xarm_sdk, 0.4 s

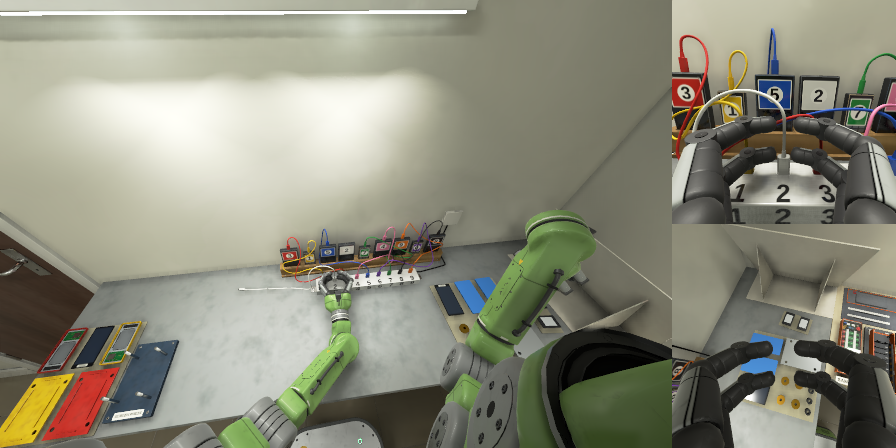R 356 -590 325, 16 -62 -77, -97 -26 1, 20, tips 18 -18 130, 18 18 130, -18 18 130, -18 -18 130. L 591 -81 80, 100 -3 8, -3 -100 0, 16, tips 19 17 130, 18 -16 130, -18 -16 130, -18 15 130. Base. Camera 114 -15 804, 71 -11 -69, -15 -99 0
right.set_servo_cartesian([356.0, -590.0, 324.7, 179.5, -40.0, -74.8])
right.set_gripper_position(137)
right.move_thumb(18.4, -18.2, 130.5)
right.move_index(18.4, 18.0, 130.2)
right.move_middle(-18.4, 18.0, 130.1)
right.move_ring(-18.4, -17.9, 130.4)
left.set_servo_cartesian([591.3, -81.2, 80.2, -1.9, -85.6, 179.9])
left.set_gripper_position(110)
left.move_thumb(18.5, 16.8, 130.4)
left.move_index(18.4, -15.6, 130.0)
left.move_middle(-18.4, -15.5, 130.2)
left.move_ring(-18.4, 15.4, 130.2)
base.move(0.0, 0.0, 0.0)

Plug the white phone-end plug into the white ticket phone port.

right.set_servo_cartesian([356.5, -590.0, 324.5, 179.5, -40.1, -74.8])
right.set_gripper_position(140)
right.move_index(18.4, 18.0, 130.3)
right.move_middle(-18.4, 17.8, 130.2)
right.move_ring(-18.4, -17.9, 130.5)
left.set_servo_cartesian([581.4, -81.6, 82.2, -3.0, -85.5, 180.9])
left.set_gripper_position(123)
left.move_thumb(18.5, 17.1, 130.9)
left.move_index(18.4, -16.6, 130.0)
left.move_middle(-18.4, -16.4, 130.5)
left.move_ring(-18.4, 16.5, 130.6)
base.move(0.1, -0.1, 0.0)
